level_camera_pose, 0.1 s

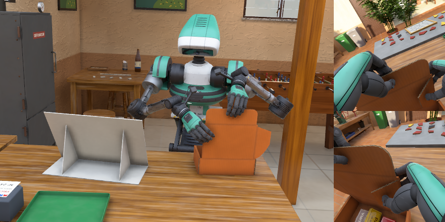R 207 493 1475, 76 65 4, 6 -1 -100, 24, tips 14 30 123, 21 67 124, 4 71 124, -13 67 121, -28 69 109. L 278 395 1475, -27 92 -30, -4 30 95, 0, tips 15 -42 122, 21 -55 125, 4 -55 124, -13 -54 122, -28 -55 109. Base. Camera 1461, 1 26 97, 100 -4 0
R552623619576565504506499400024t500500500i500500500m500500500r500500500l500500500 L569599619473592470496530595000t500500500i500500500m500500500r500500500l500500500 B500500500

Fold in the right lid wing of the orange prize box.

R553623618576565504506499400017t502506499i500498500m500498500 Lt502484493i499510496m500503499r501503499l501502499
